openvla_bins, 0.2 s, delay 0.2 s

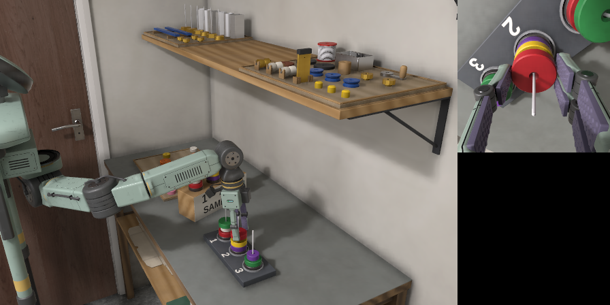R 29 233 1297, 12 93 36, 27 -38 89, 48. Base. Camera 822, -2 -92 -39

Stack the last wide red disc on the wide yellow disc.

128 128 128 128 128 128 124 128 128 128
